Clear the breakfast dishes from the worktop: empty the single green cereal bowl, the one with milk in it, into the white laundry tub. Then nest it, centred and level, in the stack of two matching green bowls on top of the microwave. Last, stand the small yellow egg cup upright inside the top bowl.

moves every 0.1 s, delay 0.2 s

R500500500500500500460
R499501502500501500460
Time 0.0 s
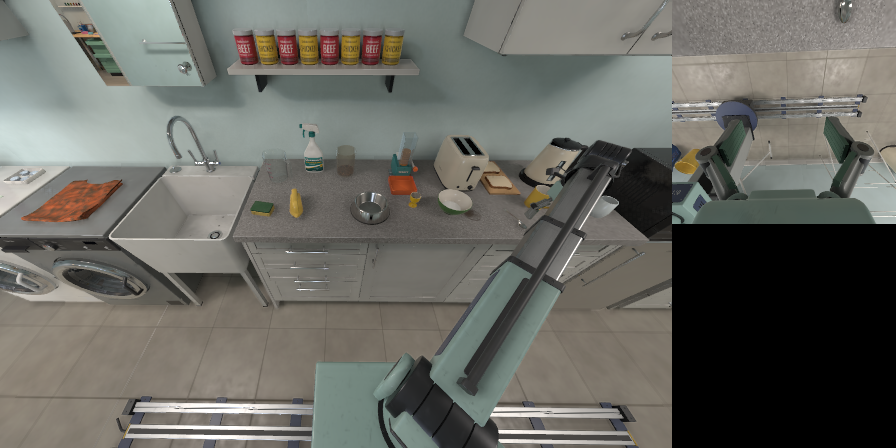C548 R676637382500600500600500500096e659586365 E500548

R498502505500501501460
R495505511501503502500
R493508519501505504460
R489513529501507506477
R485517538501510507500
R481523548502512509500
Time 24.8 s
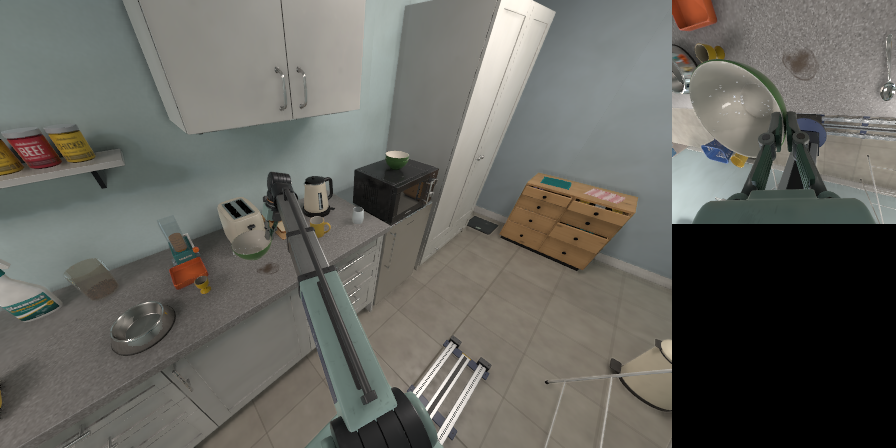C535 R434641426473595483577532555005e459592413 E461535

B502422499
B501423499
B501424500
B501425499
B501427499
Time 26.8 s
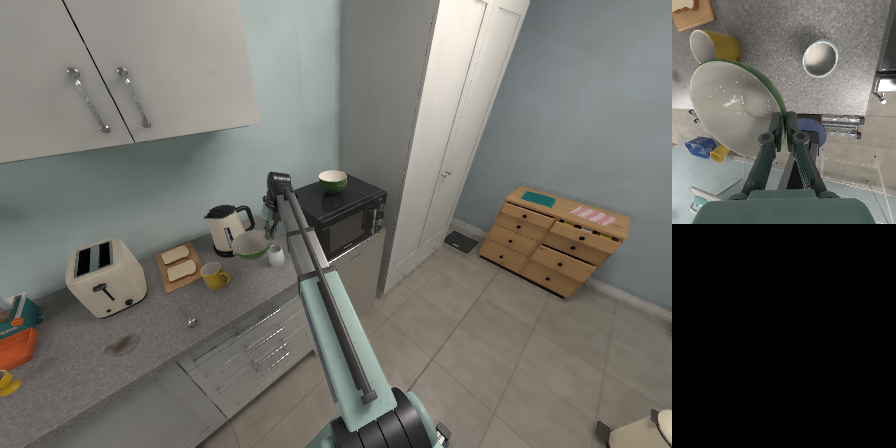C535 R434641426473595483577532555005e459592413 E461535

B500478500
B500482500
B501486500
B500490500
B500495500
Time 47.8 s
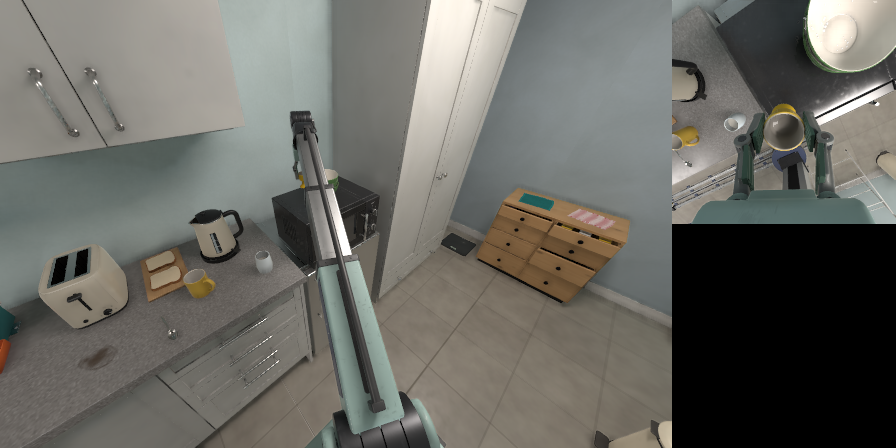C535 R470595481494597524597500524047e479550445 E461535

R532505578501506499500
R526505568501505499500
R520504554501504500500
R515503539
R509502525500502500500
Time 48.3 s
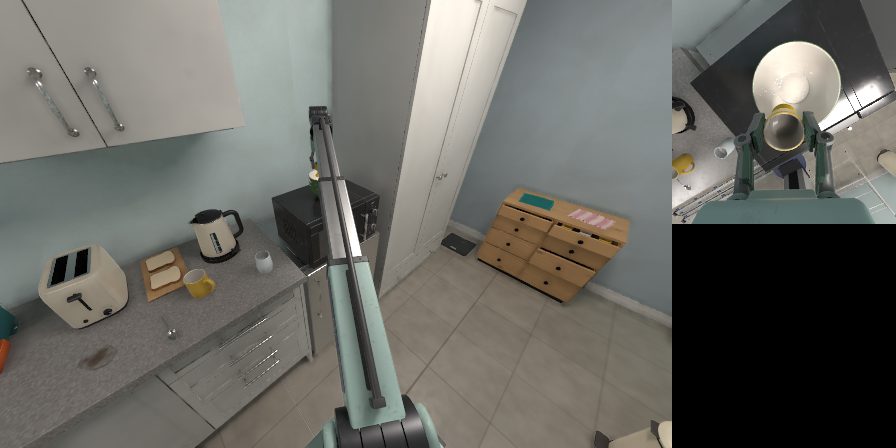C535 R481596508496597525599500516047e487550468 E461535

R504501513
hold
hold
hold
R500505501
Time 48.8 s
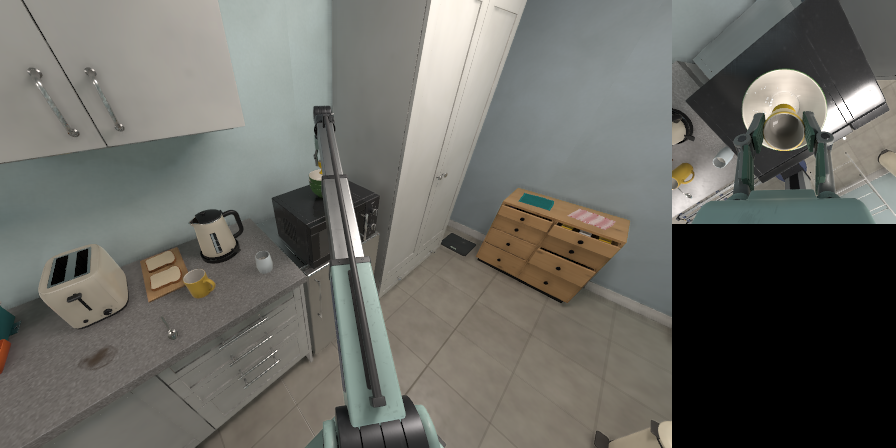C535 R484597516497597525599500514047e489551479 E461535

R500511501501500500500
R500521502
R500530502
R500535502
R500536501
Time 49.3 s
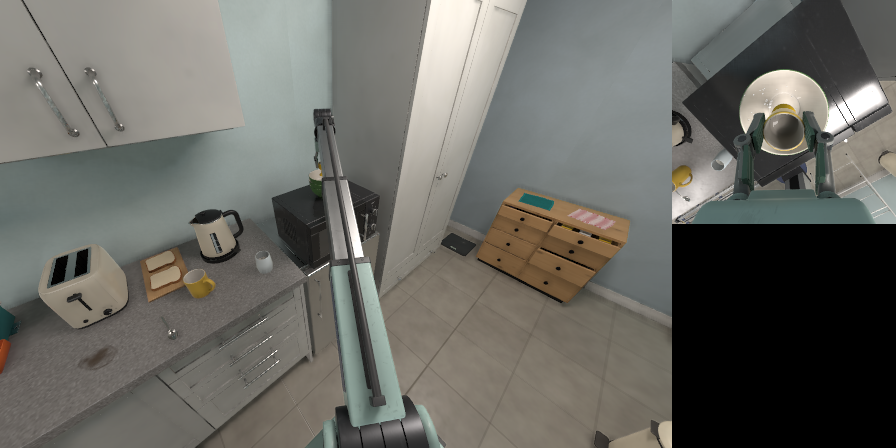C535 R484602517497597526599499514047e490556479 E461535

R500529501
R500522500
R500516500
R500511500
hold
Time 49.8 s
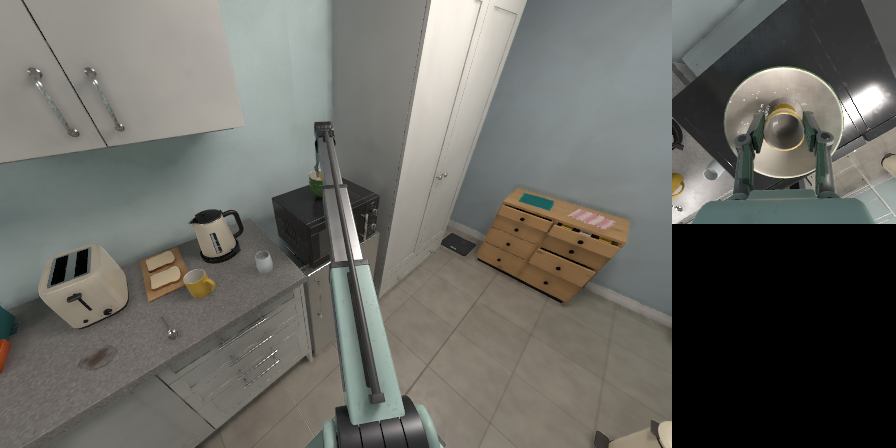C535 R484613517497597526599499514047e490564479 E461535

R500503500
hold
hold
R500500500
hold
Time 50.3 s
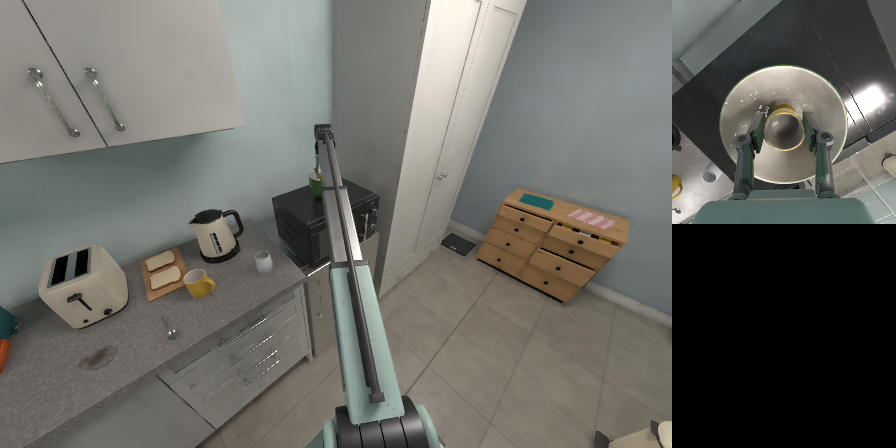C535 R484614517497597526599499514047e489567479 E461535

hold
hold
hold
R500501500500500500521
R500502500
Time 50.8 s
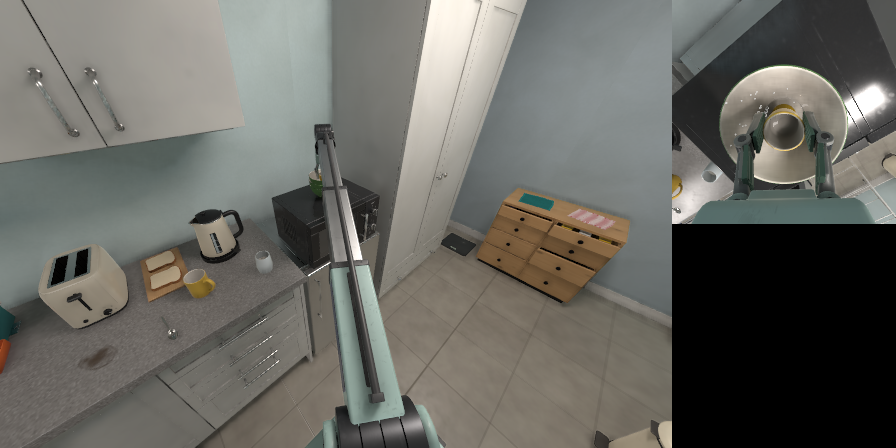C535 R484614517497597526599499514047e490567479 E461535

hold
hold
hold
hold
hold
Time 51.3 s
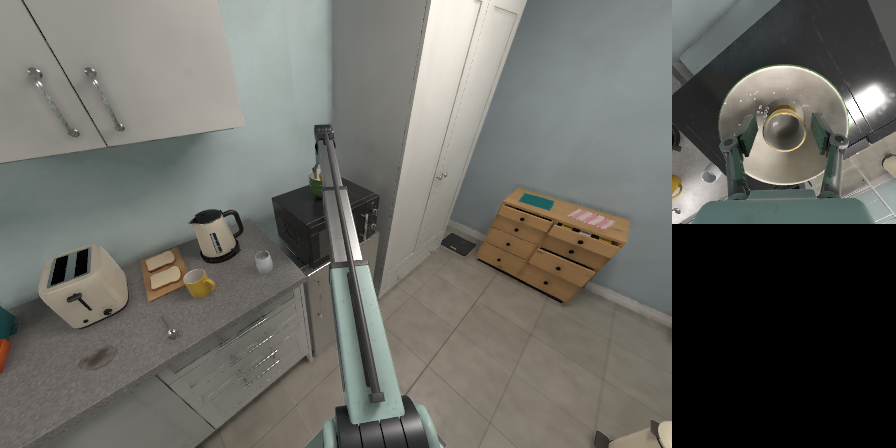C535 R484615517497597526599499514068e490567479 E461535

hold
hold
hold
R500497500
R501493499
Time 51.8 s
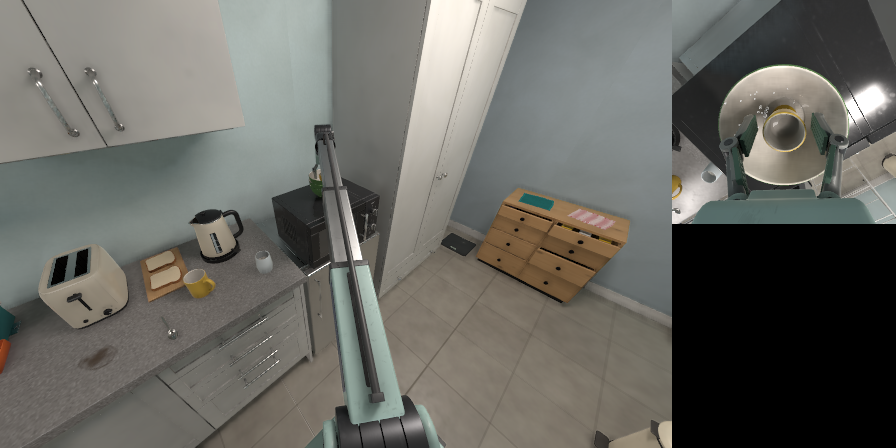C535 R484615517497597526599499514068e490567479 E461535

R501482498
R502470497
R503459493
R505453487
R509455476
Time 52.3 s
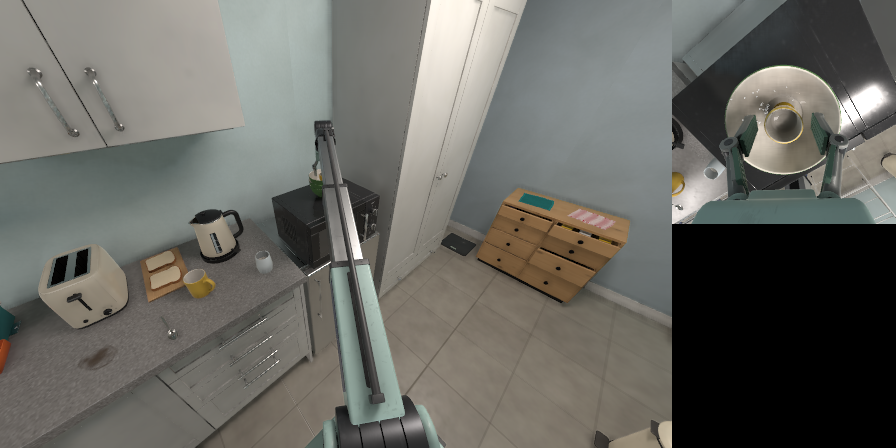C535 R485608516497597526599499514068e490560478 E461535

R514461463
R517471453
R518480449
R516488455
R512493466
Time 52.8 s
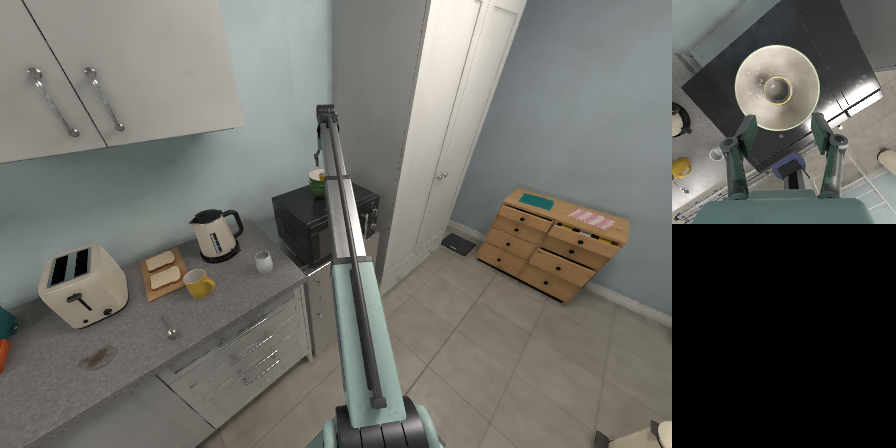C535 R490593503497597526599499514068e495548466 E461535

R508496478500500500500
R504499488
hold
hold
hold
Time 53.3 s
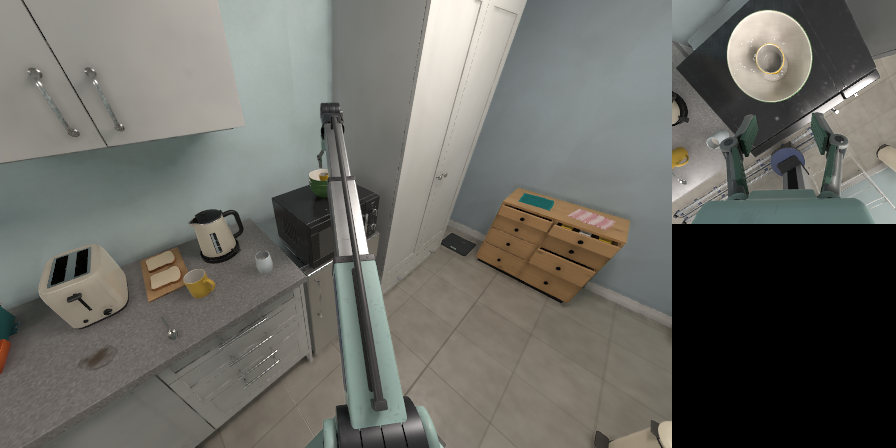C535 R493592494497597526599499514068e498547456 E461535

hold
hold
hold
hold
hold
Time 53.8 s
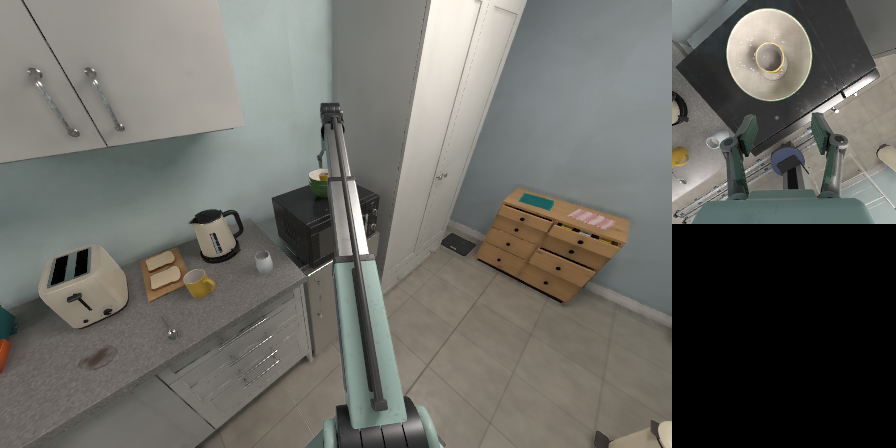C535 R493592494497597526599499514068e498547456 E461535

hold
hold
hold
hold
hold
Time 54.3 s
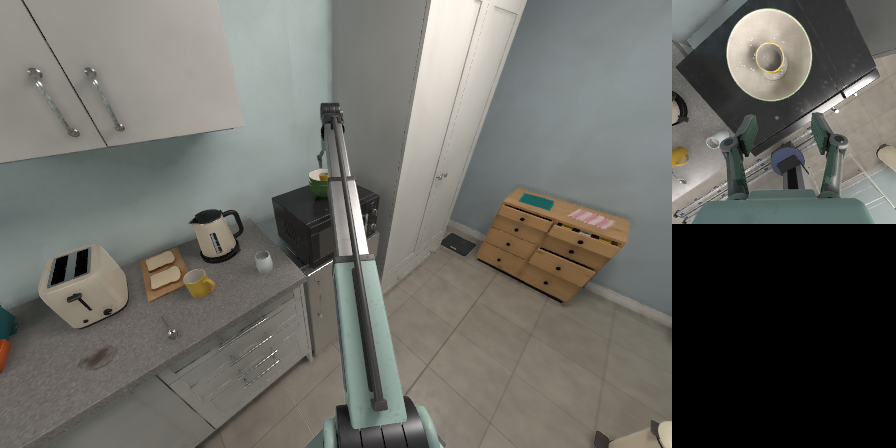C535 R493592494497597526599499514068e498547456 E461535

hold
hold
hold
hold
hold
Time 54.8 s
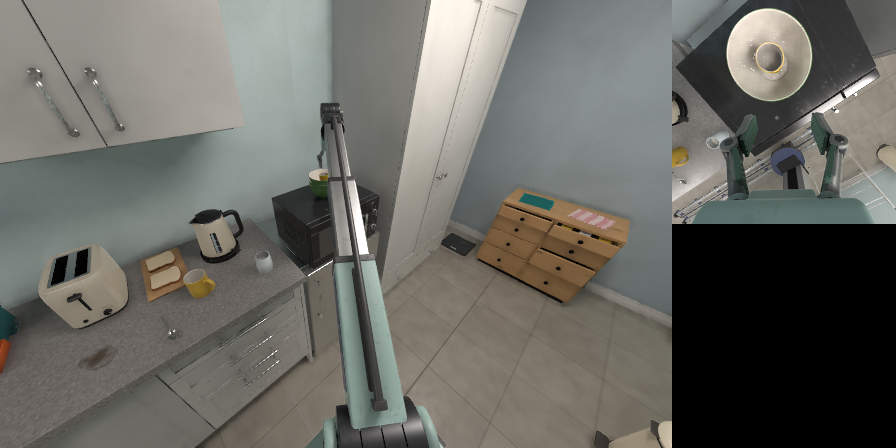C535 R493592494497597526599499514068e498547456 E461535

done
